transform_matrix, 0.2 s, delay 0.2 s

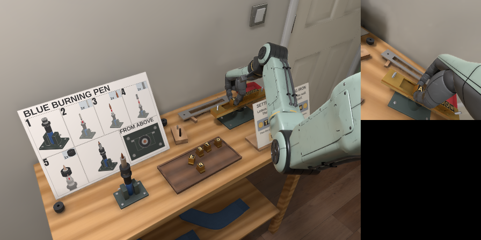R 715 -120 929, 1 1 -100, 97 24 1, 5, tips 19 38 148, 21 71 150, 8 55 76, -13 51 67. Base. Camera -63 294 1532, 75 -19 -63, -26 -96 -2
matrix: -0.239 0.971 0.009 0.715 0.971 0.239 0.013 -0.120 0.010 0.012 -1.000 0.929; gripper: 0.005; thumb: 0.019 0.038 0.148; index: 0.021 0.071 0.150; middle: 0.008 0.055 0.076; ring: -0.013 0.051 0.067
base: 0.000 0.000 0.000

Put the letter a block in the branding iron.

matrix: -0.240 0.971 0.010 0.715 0.971 0.240 0.013 -0.120 0.010 0.013 -1.000 0.928; gripper: 0.012; thumb: 0.019 0.033 0.148; index: 0.020 0.076 0.150; middle: 0.008 0.054 0.076; ring: -0.013 0.050 0.068
